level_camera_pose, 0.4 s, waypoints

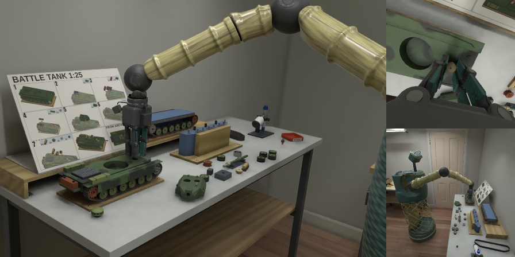R -154 409 1179, 0 100 0, 61 0 79, 21. Camera 512, 2 26 96, 100 -7 0
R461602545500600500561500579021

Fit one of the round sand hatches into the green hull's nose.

R462603545500600500560500580017
